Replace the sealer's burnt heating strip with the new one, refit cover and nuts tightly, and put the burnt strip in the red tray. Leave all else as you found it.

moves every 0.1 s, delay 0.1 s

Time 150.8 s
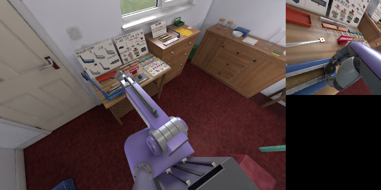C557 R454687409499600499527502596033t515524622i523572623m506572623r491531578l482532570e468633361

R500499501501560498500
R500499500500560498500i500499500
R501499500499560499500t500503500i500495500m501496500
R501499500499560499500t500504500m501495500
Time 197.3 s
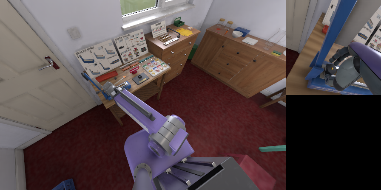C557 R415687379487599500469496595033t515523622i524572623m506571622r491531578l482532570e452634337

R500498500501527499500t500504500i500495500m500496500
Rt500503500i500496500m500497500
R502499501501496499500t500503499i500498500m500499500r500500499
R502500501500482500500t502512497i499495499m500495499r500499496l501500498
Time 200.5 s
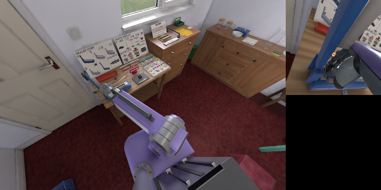C557 R415687379488599501470495595019t516530621i523563622m506565622r491530575l483531566e452634337

R501499502500455501500t500522491i498491497m500489496r500499496l501499496
R501499502500455501500t500521492i498492498r500499496l501499496
R500499502500456501500t499519493i498493499m500491497r500499496
R500498502499460502500t499512496i499495499m500495498r500500498l500500499
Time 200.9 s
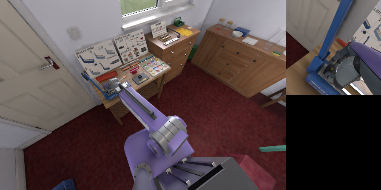C557 R415686379490599494420496560019t516530621i523563622m506564622r491529571l484530561e461634349

R500498502499469501500t500502500i500499500m500499500r500500501l500500502
R500499502499480501500t499500500i501500500m500501500r500501502
R500499501500490501500t499500500i500501500
R501499501t499500499m500502500
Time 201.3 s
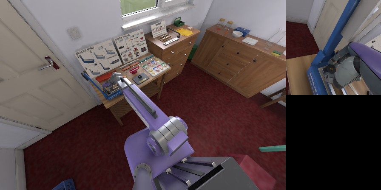C557 R415686379493599490402495521021t518528622i524564623m506564622r492529571l484529561e461635362

Rt499500499i500501499m500502500
Rt499497499i500504500m500504500
Ri500505500
R501499500500502500500t499497500i500503500
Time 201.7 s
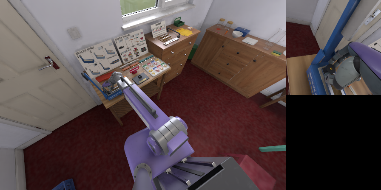C557 R415686379493599490402494518025t517526621i524566622m506567622r492530572l484529561e461635363

R501499499500509500500t499498500i500502500m500502500r500500502l500500502
R501499499499519500500
R501499499500532500500r500501503l500500503
R502499498500542499500t499500501i500501501m500501501r500501503l499502505
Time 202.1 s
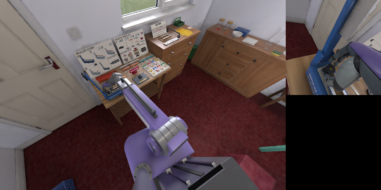C557 R415686379492599490405495530031t516523621i524569622m506570622r492530573l484529563e462635359

R502499498500546500500i500502501m501501501l499502505
R501499498501547500500r500501502l499501504
R500499498501547500500i500501500m500501500r500501502l500501503
R500498499502547500500t499503500i500496500m500497500l500501503
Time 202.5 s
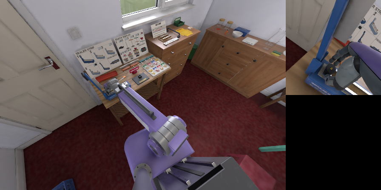C557 R415687379488599496439496579033t516523622i524571623m506571623r492531577l483531568e458634343

R500498500502545500500t500505500i500494500m500494500
R500498500502540499500t500505500i500494500m500495500
R500499500501528499500t500502500i500497500m500498500l500501501
R501499500501514499500t501507498i500495499m500498499r500499498l500501500
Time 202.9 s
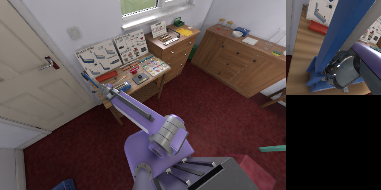C557 R415686379488599504496495600025t515526622i524566623m506567623r492532578l482532570e446634334

R502499501500498499500t501514495i499492498m500494497r500499496l501500497
R501499501500483500500t502517494i499492498m500493497l501499496
R501499501500469500500t501514495m500495498r500499496
R502499501500460500500t501516494i499494498m499495498r500499496l501499496
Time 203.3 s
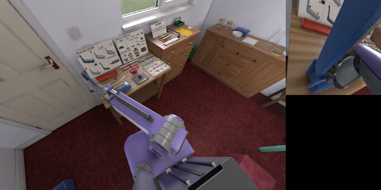C557 R415686379489599505498495600020t516529621i523562622m506564622r492531576l483532567e445634334

R502499501500456500500r500499496l501500496
R502499502500455501500i499493498r500499496l501500496
R501499502500455501500t500516494i499492498m500493498r500499496l501500496
R501498503500455501500t500518493i499490497r500499496l501500496
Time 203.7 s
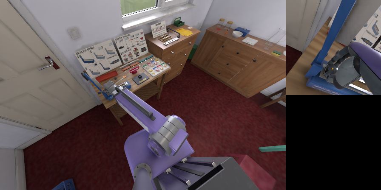C557 R415687379489599497444496582019t517530621i523563622m506565622r492530572l483531563e457634342

R501498503500456501500r500499496l500500496
R500498503500459501500t499513496i499493499m500495498r500500498l500500499
R500498502500468501500t500503499i499499500m500499499r500500501l500500502
R501498502499481501500t499500500i500501500m500501500r500501503
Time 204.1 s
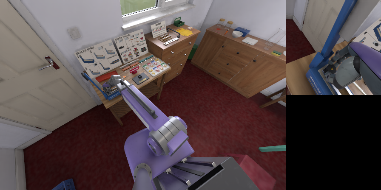C557 R415686379492599492407496536019t517529621i524562622m506564622r492529568l483531558e462634357

R501499502499499501500t499500500i500501500m500502500
R501499501500516501500i500501500
R501499500500531500500t499500499i500501500m500502500
R501500499500541500500t499498499i500504500m500504500
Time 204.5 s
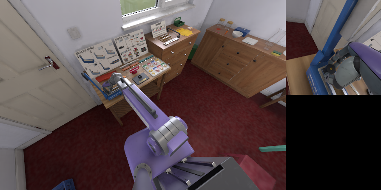C557 R415686379492599491405495531023t518527622i524564623m506565622r492529571l483531561e462635359

R501500498500546500500
R501499498501547500500t500498499
R500498498501547500500t500499500i500502500r500500502l500500502
R500498499501546500500t498501501i500499500m500500501r499502507l499501510
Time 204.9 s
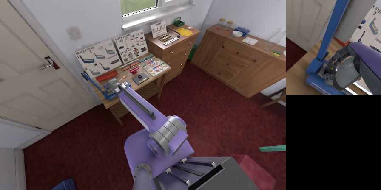C557 R415687379488599497446496584029t517525621i524568623m506569622r492530571l483531561e456634340

R500498500502545499500t498503501i500497500m500498501
R501498500502540499500t499503501
R501498500501528499500t500504500m500496500
R501499500501513499500i499500500m500499500
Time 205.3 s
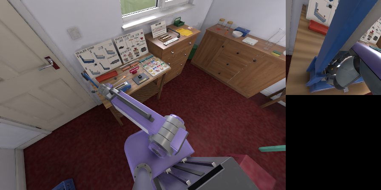C557 R415686379488599504497495600026t515526622i524566623m506568623r491532578l482532569e446634334

R501500501500497499500t501512496i499496499m500496498r500499497l500500499
R501500501500483500500t503521493i498491498m500492497r500499496l501499497
R501500501500470500500t504526490i499488497m500489496l502499496
R501499501500460500500m500491496r500499496l502500496
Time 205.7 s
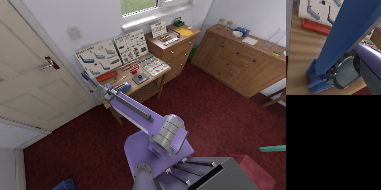C557 R415686379488599504492495600020t515529621i523564622m506564622r491531576l483531567e448634335

R501499501499456500500t502525490i499488497m500490496r500499496l502500496
R501499502500455500500t502523491i498489497r500499496l501499496
R501499502500455501500t501521492i498490497m500491497r500499496l500499496
R501499502500455501500t501520493i498491498m500492498r500499496l500499497
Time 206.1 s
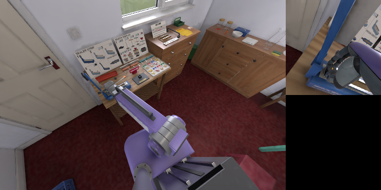C557 R415686379489599497444496582019t516530621i524563622m506564621r491530573l484531563e457634342

R500499502500456501500t500517494i498492498m500493498r500499496l500500498
R500499502500459502500t500511497i499495499m500496499r500500498
R500499502499468502500t500503499i500499499m500499499r500500501l500500501
R500499502499479501500t499500500i501500500m500501500r500501502
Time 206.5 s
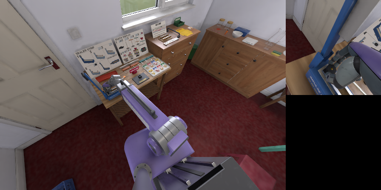C557 R415686379492599492407495536020t516529622i523564623m506564622r492529569l484530559e462634357

R500499501500489500500t499500500i500501500
Rm500502500
Rt499500499i500501500m500502500
Rt499497499i500504500m500505500
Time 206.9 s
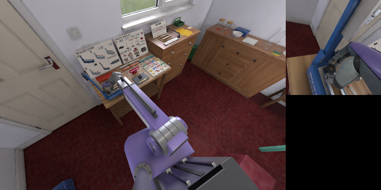C557 R415686379493599490402495518023t517527622i524565623m506565622r492530571l483530561e461634362

Rt499497499m500503500
Rt499497499i500502500
R501499500500501501500t500499500i500501500l500500501
R501499500500508501500i500501500
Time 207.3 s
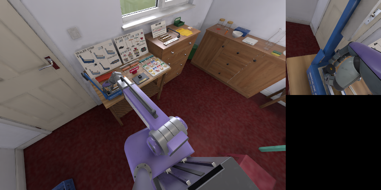C557 R415686379493599490402495518029t516524621i524568622m506569622r492530571l483530561e461635363

R501499499500517500500i500502500
R502499499500529499500t500499500i500502500m500501500r500500502l500500503
R502499499500540500500t499499501m500502501r500501503
R502499498500546500500i500502501r500501504l499502506
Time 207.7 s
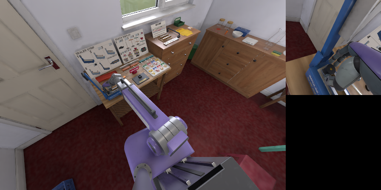C557 R415686379491599491408495539031t516524621i524570623m506569622r492530572l483530562e462634356

R501499497501547500500m500502501l499502506
R500499498501547500500i500501500r500501503l500501504
R500499499501547500500t500503500i500497500m500499500l500501504
R500498500501545499500t500506500i500494500m500495500l500501503
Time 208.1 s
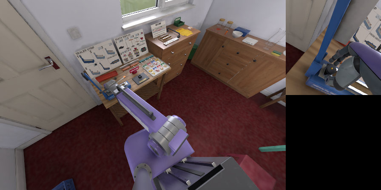C557 R415686379488599497451496587034t515523622i524571623m506571623r492531576l482531568e456634340

R500498500502542499500
R500498500502530499500t500505500m500495500
R501499500501517499500t501506498i499494499m500498499r500499499
R502499501500500499500t501513496i499491498m500495498r500499496l501500497
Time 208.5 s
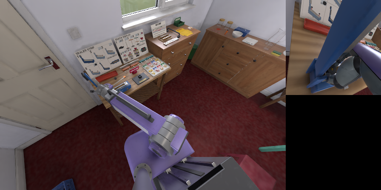C557 R415686379489599506506495600023t515528622i524566623m506566623r492532578l482532570e442634333

R501499501500486500500t500502500i500500499m500499500r500499500l500501501
R502500501500472500500t500501500i500501500m500500501
R502500501500462500500t500506498i500498500m500499500r499500500l500500501
R502500501500456500500t500511496i499494499m500496498r500499496l501499497
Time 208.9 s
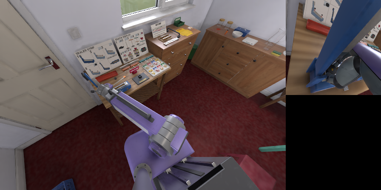C557 R415686379488599503489495599022t516528622i524564622m506566623r492531578l482532570e447634335

R502499502500455501500t500512496m500495498
R502498502500455501500t499509498i499495499m500496499r500499496l502499496
R501498502500455501500m500497499r500499496l502500496
R501498503500456501500r500499496l502500496
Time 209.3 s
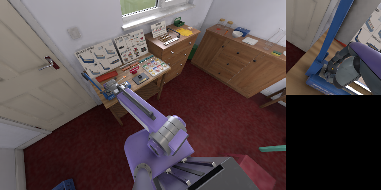C557 R415687379489599496433496575020t517529622i524563623m506565622r492530575l482531566e459634344

R501498503500458502500t499507498i499496499m500498499l501500498
R501498502500467502500t499503499i500499500m500499500r500500501l500500501
R501498502500478501500t499500500i500501500m500501500r500501502l499500502
R501498502500495501500
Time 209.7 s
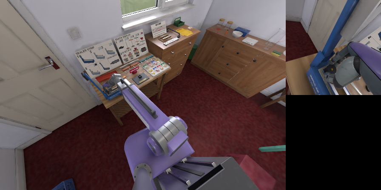C557 R415686379492599491404495528021t518528622i524563623m507565622r492529572l483531563e462635359

R501499501499512500500t499500500i500501500m500502500l500500502
R501499500499529500500t499500499i500501500m500502500
R501499499500540500500t499498499i500504500m500504500
R501499499501545500500t498495499i500507499m500505500r500500501l500500502
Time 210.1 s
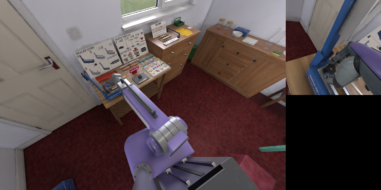C557 R415686379491599491408496540024t518527622i524565623m507567622r492530574l483531565e462634356

R501499498501547500500r500501502
R500499498501547500500t498498500r500501503l500501503
R500499499501547500500t499503500i500498500m500499500l500502504
R500498500501545500500t499505500i500499500m500496500
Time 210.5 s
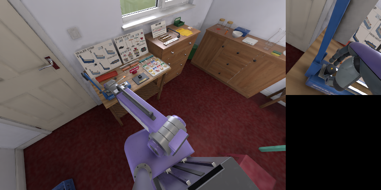C557 R415686379487599498458496591034t515523622i524572622m507572623r492531577l482531568e453634338

R500498500502542499500t500505500
R501498500502531499500t500504500i500498500m500496500
R501499500501517499500t500499500m500497500l500500501
R501499500500500499500
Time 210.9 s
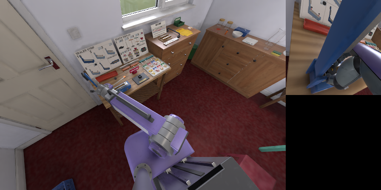C557 R415686379488599506504495600027t514526622i524570622m507568623r492531578l482532570e444634333

R501500500500486499500i500498500
R502500500500472500500
R502500500499461500500m500501500
R502499501499456500500i500498500
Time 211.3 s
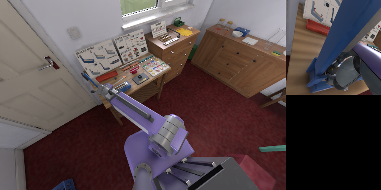C557 R415686379488599504489495599026t515525622i524567622m507566623r492531578l482532570e447634334

R501498502500455501500t501505499i500501500m500497499
R501498502500456501500t502515496i499496499m499492498r500499496l501499498
R501498502500456501500t503525492i498491498m499487496l501499496
R500498501500456502500t502525490i498489497m499488495r500499496l502499496
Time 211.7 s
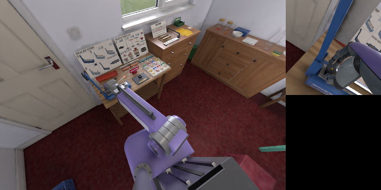C557 R415686379490599496433496574023t516527621i524566622m506564622r492531577l482532570e459634345

R500498501500458502500t500518494i499493499m500492497l501500498
R500498501499466502500t499506498i500498499m500498499r500500501l500500501
R500498501499477501500t499499500i501501500m500501500r500501502l499500503
R500498501499488500500t499498500m500502500
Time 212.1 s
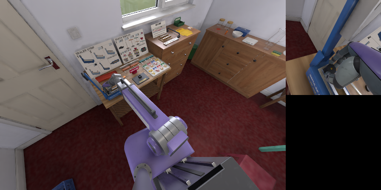C557 R415686379492599491404495528020t518529622i523565622m506563622r492530574l483531566e462635359

Ri500501500m500502500l500501502
Rt499499500i500502500m500502500
Rt499498499i500503500m500503500
Ri500502500
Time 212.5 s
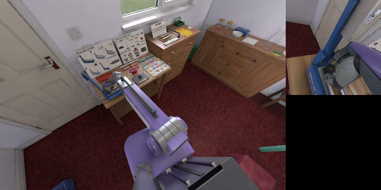C557 R415686379493599490402495518025t517526622i524567622m506566622r492531577l482532569e461634363

Rt500499500i500501500
R501499499500507501500
R501499499500516500500
R502500499500528500500m500502500
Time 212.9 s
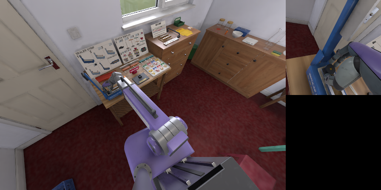C557 R415686379492599490403495524028t517525621i524568622m506568622r492531577l482532569e461634362

R502500499500539500500t499499500i500502500m501504500r500500501l500500501
R502499498501545500500i500502501m501504501
R501499498501547499500i500503501r499500501l500500502
R500499498501547499500
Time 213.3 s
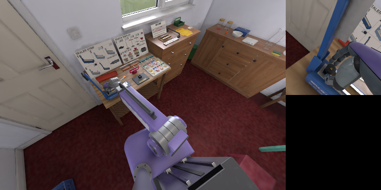C557 R415686379489599495436496576032t516524622i524570623m507572623r492531578l482532570e459634344

R500499499501547500500t499501500i500499500m500499500l500501501
R500498499502546500500t499504501i500496500m500495500
R500498500502543500500i500494500
R500498500502532499500t500504500m500495500
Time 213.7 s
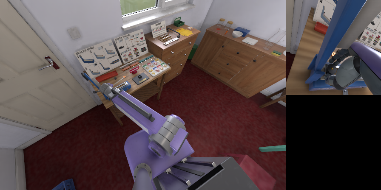C557 R415686379487599503486496599028t515526622i524569623m507569623r491532578l481532570e450634336

R501499501501518499500t500503499
R502499500500502499500t501511497i499495499m499495498r500499497l501500498
R502499500500488499500t502515495i499494498m499493497r500499496l502499496
R501500501500473500500t501509497i500497499m500496498
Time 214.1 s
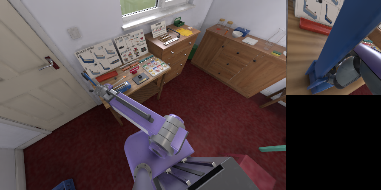C557 R415686379489599505501495600020t516529622i523563623m506565622r491531576l482532568e444634333

R501500501499462500500t500509497r500499496l502500496
R502499501500456500500t499511497i500496500m500495499r500499496l502500496
R502499502500455501500t499516495i499494499m500493498r500499496
R502499502500455501500t499518494i499492498m500491497r500499496l501499496
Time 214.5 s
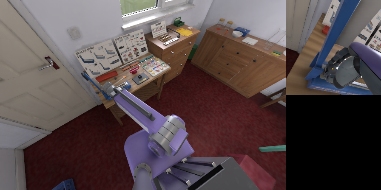C557 R415686379489599498447496585019t517530621i524563623m506565622r491530573l484531563e456634341

R501499503500455501500t499516495i499493498m500492497r500499496l500499496
R501499503500456501500t498512496i499496499m500495498r500499496
R500498502500458502500t498509497i499497499m500496499
R500498502500466502500t499504499i500499500m500499500r500500501l500500501
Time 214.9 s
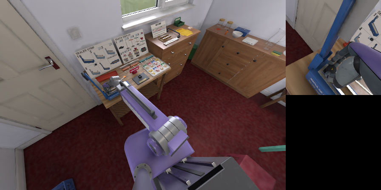C557 R415686379491599493411496546019t517530622i524563623m506564622r492529569l483531559e461634352

R500499502500476501500t500501500i501500500m500501500r500501502l500500502
R501499502499493501500t500501500i500501500
R501499501499510500500t499500500m500502500
R501499500500527500500t498500499i499501500
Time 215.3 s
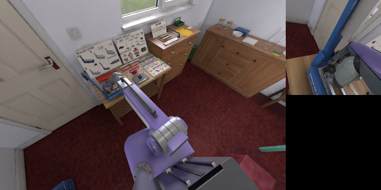C557 R415686379492599490403495524022t518528622i524564623m506565622r492529571l483530561e462634361

R501499499500539500500t498498499i500503500m500503500
R502500499500546500500t498496499i500507500m500505500r500500502l500500502
R501500498501547500500t498495500i500507500r500501503
R500499498501547500500t499497500i500505500l500500505
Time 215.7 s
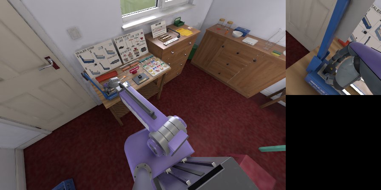C557 R415686379489599494430496571029t516525621i524569623m506570622r492530572l483530562e461634348

R500498499501547500500t499501500i500499500m500499500r500502505l499502509
R500498500501545499500t500505500i500496500m500496500
R500498500502543499500
R500498500502532499500t500504500i500496500m500496500l500501502
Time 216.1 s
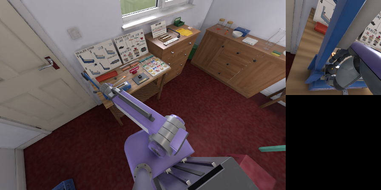C557 R415686379488599502486496599028t515525621i524569623m506569622r492532578l482532570e450634336

R501499500501518499500t500499500i500498500m500499500
R501499500500502499500t501506499i499499500m500499500r500499499l501500500
R501499500500488500500t502515496i499495499m499495498r500499496l501499497
R502500501500473500500t503524492i498490498m499490496l501499496
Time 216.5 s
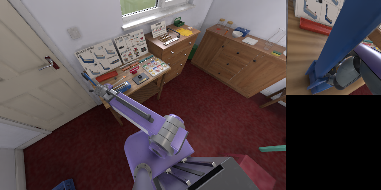C557 R415686379489599506504495600025t515527622i523567623m506566622r492532578l482532570e443634333

R502500501500462500500t503525490i499490497m499489495r500499496l502499496
R502500502500456500500t502525490i499489497m500488496r500499496l502500496
R502499502500455500500t500524490r500499496l502500496
R502499503500455501500r500499496l501499496
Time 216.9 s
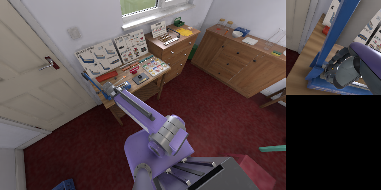C557 R415686379488599499454496589019t517530621i524564622m506564622r492530573l483531565e454634338

R501499503500455501500r500499496l501499496
R501499503500456501500t499522492i498491498m500490497r500499496l500499496
R500499503500458501500t498517494i499493498m500493497l500500498
R500499502499466501500t499507498i500497499m500497499r500500501l500500501
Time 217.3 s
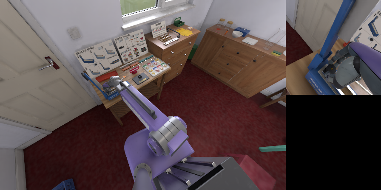C557 R415686379491599493411496546020t517529621i524564622m506564622r492529569l484530560e461634352

R500499502499476501500t500500499i501500500m500501500
R500499502499487501500t500500499i500501500r500501502l500500502
R500499501500494501500t499500500m500502500
Rt499500500i499501500
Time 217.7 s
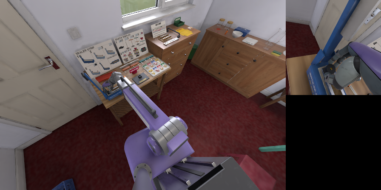C557 R415686379493599490402495518023t518527621i524565622m506565622r492530571l483530561e461634362

R501499500t499499500i500503500m500503500
Rt499497500i500504500m500504500
Ri500503500
Ri500501500
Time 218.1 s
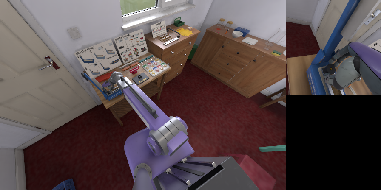C557 R415686379493599490402495517028t517525622i524568622m506568622r492530571l483530561e461634363

R501499500500506500500
R501499499500514500500t501500500
R501499499500526500500t500499500m500501500r500500502l500501503
R502499499500537500500t499499500i500502500r499501503l500501504
